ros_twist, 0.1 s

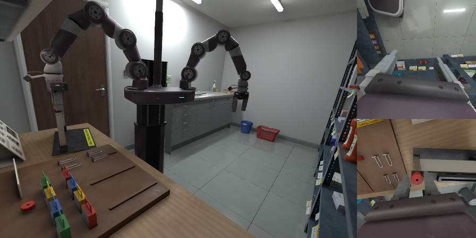R 46 -567 243, 0 0 -100, -97 -24 0, 38. L 322 432 227, 0 0 -100, 0 100 0, 94. Base. Camera 980 -508 438, -79 54 -28, 55 83 7

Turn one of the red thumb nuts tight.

right_twist: {linear: {x: 0.000, y: 0.000, z: 0.000}, angular: {x: 0.00, y: 0.00, z: 0.00}}
right_gripper: {position: 0.041}
left_twist: {linear: {x: 0.000, y: 0.000, z: 0.000}, angular: {x: 0.00, y: 0.00, z: 0.00}}
left_gripper: {position: 0.094}
cmd_vel: {linear: {x: 0.000, y: 0.000}, angular: {z: 0.00}}
